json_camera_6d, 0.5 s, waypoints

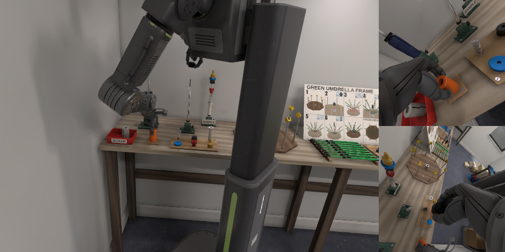R 13 -283 1137, -26 85 45, 89 40 -24, 27, tips 13 20 104, 21 58 105, 5 60 106, -9 36 47, -18 35 42. L -167 24 1163, -6 92 39, -5 39 -92, 33, tips 13 -16 104, 20 -62 105, 6 -62 105, -8 -34 55, -18 -33 50. Base. Camera 545, 6 -92 -39
{"right": {"position": [0.013, -0.283, 1.137], "rotation": [0.386, -0.338, 0.858, 0.885, 0.397, -0.241], "gripper": 0.027, "thumb": [0.013, 0.020, 0.104], "index": [0.021, 0.058, 0.105], "middle": [0.005, 0.060, 0.106], "ring": [-0.009, 0.036, 0.047], "little": [-0.018, 0.035, 0.042]}, "left": {"position": [-0.167, 0.024, 1.163], "rotation": [0.997, 0.079, -0.025, -0.054, 0.386, -0.921], "gripper": 0.033, "thumb": [0.013, -0.016, 0.104], "index": [0.020, -0.062, 0.105], "middle": [0.006, -0.062, 0.105], "ring": [-0.008, -0.034, 0.055], "little": [-0.018, -0.033, 0.050]}, "base": [0.000, 0.000, 0.000]}

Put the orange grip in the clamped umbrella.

{"right": {"position": [0.013, -0.283, 1.137], "rotation": [0.386, -0.338, 0.858, 0.885, 0.397, -0.242], "gripper": 0.012, "thumb": [0.013, 0.032, 0.102], "index": [0.020, 0.054, 0.104], "middle": [0.005, 0.052, 0.103], "ring": [-0.009, 0.036, 0.047], "little": [-0.018, 0.035, 0.043]}, "left": {"position": [-0.167, 0.027, 1.164], "rotation": [0.996, 0.080, -0.025, -0.054, 0.387, -0.921], "gripper": 0.028, "thumb": [0.013, -0.019, 0.104], "index": [0.020, -0.058, 0.105], "middle": [0.006, -0.058, 0.105], "ring": [-0.008, -0.034, 0.055], "little": [-0.018, -0.033, 0.050]}, "base": [0.000, 0.000, 0.000]}
